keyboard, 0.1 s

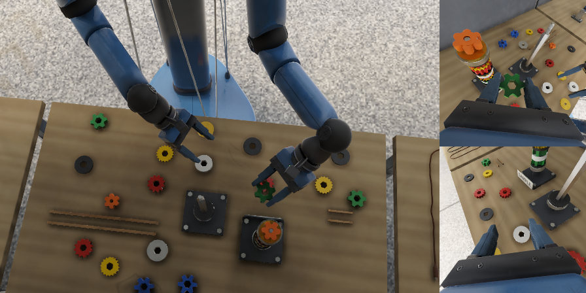R -61 1113 344, 64 67 -37, -50 -1 -87, 66. L 101 1009 199, -61 67 -41, -55 1 83, 50. Base. Camera 1220, -1 95 30, 100 1 0

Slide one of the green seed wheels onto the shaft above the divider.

R> f9 s8 e2 L> a18 r15 s4 e3 x10
